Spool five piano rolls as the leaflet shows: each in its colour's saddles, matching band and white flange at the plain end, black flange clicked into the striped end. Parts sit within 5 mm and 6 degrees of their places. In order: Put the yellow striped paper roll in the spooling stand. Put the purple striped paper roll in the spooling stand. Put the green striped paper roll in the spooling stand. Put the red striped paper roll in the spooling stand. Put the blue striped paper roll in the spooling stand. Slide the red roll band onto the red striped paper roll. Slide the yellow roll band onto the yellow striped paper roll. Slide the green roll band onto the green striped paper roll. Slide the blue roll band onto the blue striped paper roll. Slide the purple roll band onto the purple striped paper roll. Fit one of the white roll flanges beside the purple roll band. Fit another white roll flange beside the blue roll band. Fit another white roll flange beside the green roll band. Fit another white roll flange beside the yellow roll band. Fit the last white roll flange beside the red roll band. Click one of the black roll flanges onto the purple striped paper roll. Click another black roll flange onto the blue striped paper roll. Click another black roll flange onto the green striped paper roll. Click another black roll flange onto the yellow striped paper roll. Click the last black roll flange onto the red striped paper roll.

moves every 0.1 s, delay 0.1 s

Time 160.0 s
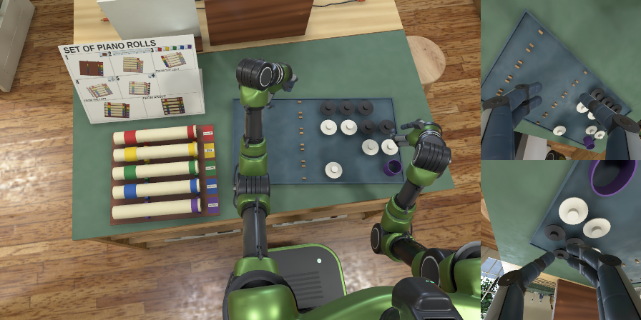C573 R635766360484586548422519441017t500482645i512517647m488516647e624792274 L536753384513599505582486555057t500538645i512464647m488464646e513759307

R588482487505519492500 L588515489515524501500
R586479484505520492500 L588515488517524500500
R584478481506520492500 L588514487519524500500
R576478480506518492500 L588513486521524500500
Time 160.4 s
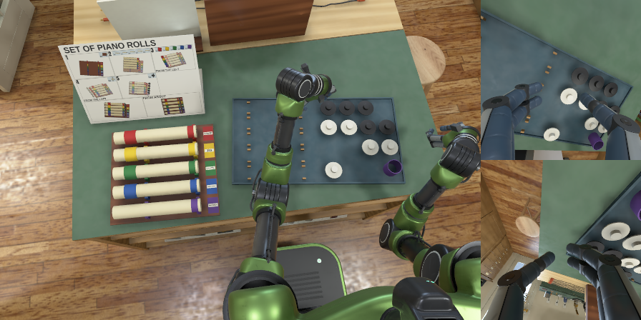C573 R664761357501585553413527459017t500482645i512517647m488516647e632791276 L564758381514598517594481529057t500538645i512464647m488464646e526763302

R566480480505516493500 L588512486522524499500
R550483484504512494500 L588511485524524499500
R535487488503509496500 L587509484525524499500
R520492492 L587508482526523499500
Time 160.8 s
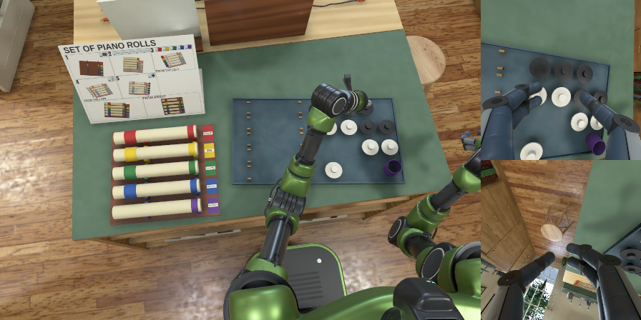C573 R686755351517581556409535477017t500482645i512517647m488516647e639790277 L593762378521592534598478499057t500538645i512464647m488464646e538767295

L587505480527523498500
R503497497501501499500 L586505477528523498500
L584504474529522498500
L576502473527520498500
